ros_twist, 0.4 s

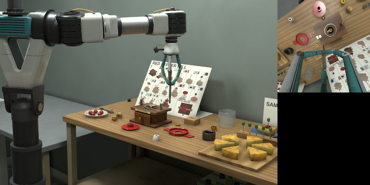R 581 -473 208, 0 -1 -100, 100 7 0, 4, tips 0 -8 198, 7 4 199, -7 5 199. Base. Camera -1251 -803 566, 94 25 -21, 26 -96 1

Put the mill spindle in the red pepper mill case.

twist: {linear: {x: -0.029, y: 0.171, z: -0.001}, angular: {x: 0.01, y: 0.01, z: -0.03}}
gripper: {position: 0.005}
thumb: {thumb_x: 0.000, thumb_y: 0.000, thumb_z: 0.000}
index: {index_x: 0.000, index_y: 0.000, index_z: 0.000}
middle: {middle_x: 0.000, middle_y: 0.000, middle_z: 0.000}
cmd_vel: {linear: {x: 0.000, y: 0.000}, angular: {z: 0.000}}
